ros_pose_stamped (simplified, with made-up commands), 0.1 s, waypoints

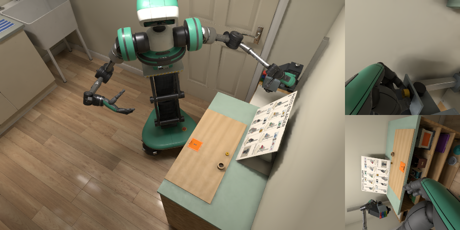R 347 -249 1103, -22 96 16, 71 27 -65, 96, tips 15 -12 123, 21 106 124, 4 106 125, -13 107 122, -28 104 102. L 312 790 951, -41 49 -77, -75 -66 -2, 5, tips 15 -33 123, 15 -63 125, 6 -43 73, -10 -40 65, -22 -39 58. Base. Camera 1199 -112 2064, -59 8 -81, 19 98 -4
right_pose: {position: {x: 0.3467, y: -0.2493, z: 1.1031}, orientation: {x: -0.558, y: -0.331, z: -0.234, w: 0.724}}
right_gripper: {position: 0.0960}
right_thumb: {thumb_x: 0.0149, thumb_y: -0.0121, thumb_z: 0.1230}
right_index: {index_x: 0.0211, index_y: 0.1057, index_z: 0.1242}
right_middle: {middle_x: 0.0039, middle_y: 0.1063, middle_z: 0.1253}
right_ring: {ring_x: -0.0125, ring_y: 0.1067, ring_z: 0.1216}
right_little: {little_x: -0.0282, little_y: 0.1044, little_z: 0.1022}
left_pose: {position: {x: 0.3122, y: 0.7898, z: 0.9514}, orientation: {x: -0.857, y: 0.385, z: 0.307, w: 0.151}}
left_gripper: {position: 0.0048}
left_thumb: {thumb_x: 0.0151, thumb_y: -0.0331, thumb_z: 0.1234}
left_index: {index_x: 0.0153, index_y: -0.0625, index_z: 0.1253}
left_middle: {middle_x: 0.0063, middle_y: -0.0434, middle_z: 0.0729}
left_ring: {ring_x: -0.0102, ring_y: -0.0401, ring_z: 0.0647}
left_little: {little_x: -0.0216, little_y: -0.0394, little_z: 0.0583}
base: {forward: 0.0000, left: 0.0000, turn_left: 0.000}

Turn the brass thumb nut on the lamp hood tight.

right_pose: {position: {x: 0.3466, y: -0.2498, z: 1.1030}, orientation: {x: -0.560, y: -0.328, z: -0.237, w: 0.723}}
right_thumb: {thumb_x: 0.0149, thumb_y: -0.0120, thumb_z: 0.1231}
right_index: {index_x: 0.0211, index_y: 0.1056, index_z: 0.1243}
left_pose: {position: {x: 0.3125, y: 0.7890, z: 0.9509}, orientation: {x: -0.850, y: 0.400, z: 0.305, w: 0.156}}
left_gripper: {position: 0.0000}
left_thumb: {thumb_x: 0.0173, thumb_y: -0.0515, thumb_z: 0.1173}
left_index: {index_x: 0.0194, index_y: -0.0400, index_z: 0.1173}
left_middle: {middle_x: 0.0064, middle_y: -0.0435, middle_z: 0.0686}
left_ring: {ring_x: -0.0101, ring_y: -0.0401, ring_z: 0.0604}
left_little: {little_x: -0.0201, little_y: -0.0394, little_z: 0.0550}
base: {forward: -0.0001, left: -0.0002, turn_left: 0.000}
